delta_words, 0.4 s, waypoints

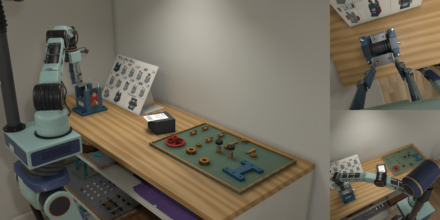R -507 640 2111, 6 100 4, 64 -1 -77, 67. Base. Camera 830, 0 36 93, 100 1 0

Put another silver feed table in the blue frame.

R down 25 near 1 tipleft 1 close 11 B500500500
